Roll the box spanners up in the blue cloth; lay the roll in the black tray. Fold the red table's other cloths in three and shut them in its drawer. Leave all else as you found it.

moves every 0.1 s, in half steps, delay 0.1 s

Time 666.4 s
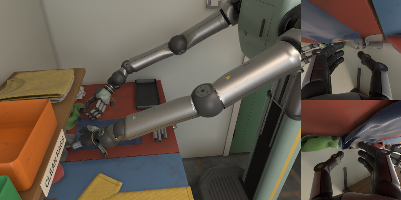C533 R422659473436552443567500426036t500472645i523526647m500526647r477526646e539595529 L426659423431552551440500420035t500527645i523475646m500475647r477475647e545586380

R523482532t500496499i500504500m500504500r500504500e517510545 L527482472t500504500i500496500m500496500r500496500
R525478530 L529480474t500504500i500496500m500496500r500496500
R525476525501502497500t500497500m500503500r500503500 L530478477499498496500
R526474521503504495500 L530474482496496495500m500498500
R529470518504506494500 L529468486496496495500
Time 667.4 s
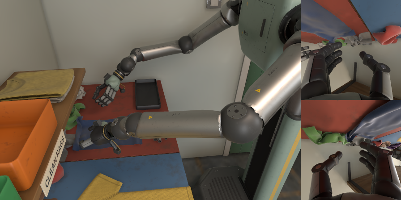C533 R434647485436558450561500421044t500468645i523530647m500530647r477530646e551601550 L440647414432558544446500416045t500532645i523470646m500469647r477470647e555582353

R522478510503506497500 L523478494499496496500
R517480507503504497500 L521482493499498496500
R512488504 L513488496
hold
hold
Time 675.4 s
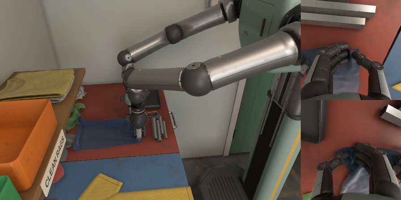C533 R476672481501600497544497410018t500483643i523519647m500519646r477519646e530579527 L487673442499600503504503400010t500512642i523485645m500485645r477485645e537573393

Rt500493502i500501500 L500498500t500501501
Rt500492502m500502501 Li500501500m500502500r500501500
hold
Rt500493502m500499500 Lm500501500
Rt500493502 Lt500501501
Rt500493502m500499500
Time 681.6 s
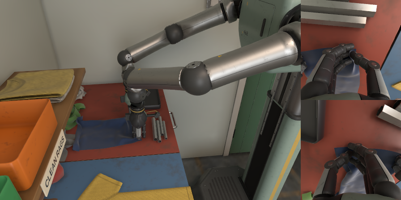C533 R477671480501600497544497410000t500495646i523501647m500508648r477501647e530579527 L486673442499600503504503400000t500506643i523499643m500489646r477498643e537573394

Rt500511494i500495498m500492496r500495498
Rt500517491i500492497m500488495r500492497
R509504501500502500500t500519489i500492496m500486494r500492496 Lr500502499
R511502503500504500500t500518490 Li500501500
R516504503500508500500
R518504503500510500500t500515491 Lr500501500
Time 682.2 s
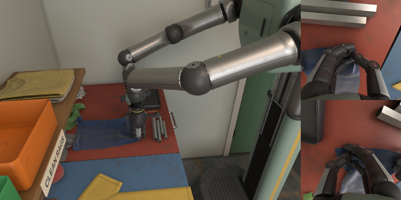C533 R477671481501600497543497410000t500499644i523493643m500510648r477492643e530579528 L486672442499600503504503400000t500506643i523500643m500489646r477499643e537573394

R520502504500510500500
R521504506502512499500
R521504506502512499500m500484494 Lt500488494
R521504506499512498500 Lm500512496
R521504506499512498500
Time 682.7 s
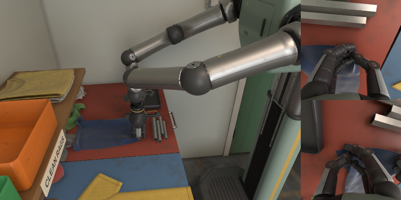C533 R482671482500600497532497405000t500500644i523492643m500511648r477492642e532582534 L486672442499600503504503400000t500506643i523500643m500489646r477499644e537573394

R521504506502512499500
R521504506502510499500
R521504506500510500500
R521504506500512500500
R521504506502512499500t500514492 Lr500502499
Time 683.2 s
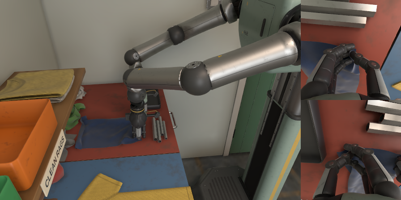C533 R486671482500600497523497403000t500500644i523492643m500511648r477492642e534584537 L486672442499600503504503400000t500506643i523500643m500489646r477498644e537573394

R519504506502512499500
R517504507501510497500
R515504508501508497500
R513504506
R510504505502502499500
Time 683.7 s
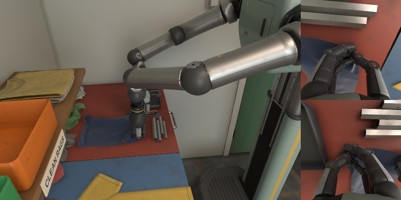C533 R489671483500600497513497401000t500501643i523492643m500512649r477492642e536585540 L486672443499600503503503400000t500506643i523500643m500489646r477498644e537573394

hold
R505504503
hold
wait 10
R503496501
R503494503t500511494i500501501m500484494r500501501e492488496
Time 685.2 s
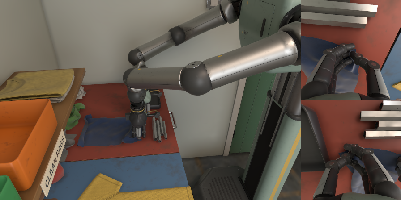C533 R490671484500600497513497401000t500501643i523492643m500512649r477492642e536586540 L486672443499600503503503400000t500506643i523500643m500489646r477498644e537573394

R503492501e491484497
R500490500t500512493m500483494e491484497
R502490499t500506496i500504501m500487495r500504501e491486497
R502492499500502500500t500501499i500507502m500488496r500507502e491486497
R500494500500504500500t500491501i500513503m500495498r500513503e492488496
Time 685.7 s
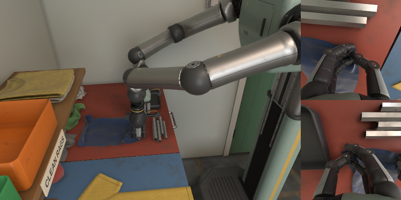C533 R490669484501600497512497401000t500500644i523494644m500512649r477494643e535582541 L486672443499600503504503400000t500506643i523500643m500489646r477499643e537573394

R501494497t500495501i500508503m500493499r500508503e492488496
R501496497500502500500t500493500i500508502m500498499r500508502e492488494
R500496500500502500500t500497500i500503501m500498499r500504501e495490497
R502496499500504500500t500495500i500506500m500502499r500506500e496490499
R502496499500504500500t500499500i500502500m500500499r500502500e496490499
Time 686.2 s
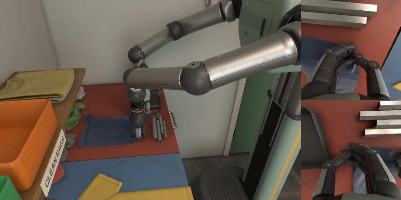C533 R490668484501600497510497400000t500491645i523506647m500508648r477505647e533579541 L486672442499600503504503400000t500506643i523500643m500489646r477499643e537573394

Rt500496500i500505500m500503499r500505500e495490497
R501496497498502501500t500499500i500502500m500501499r500502500
Rt500496500i500505500m500504500r500505500e496488499
R502496499500502500500t500499500i500501500m500501500r500502500
R502496499500502500500t500495500i500504500m500504500r500505500e492484496
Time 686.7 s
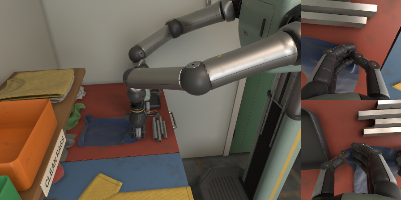C533 R489668484500600497507497400005t500488645i523511647m500511647r477511646e532576542 L486672442499600503504503400000t500506643i523500643m500489647r477499643e537573394

Rt500493500i500507500m500507500r500507500e495490497
R502498499500502500500t500490500i500510500m500510500r500510500
Rt500490500i500510500m500509500r500509500
Rt500493500m500506500
hold
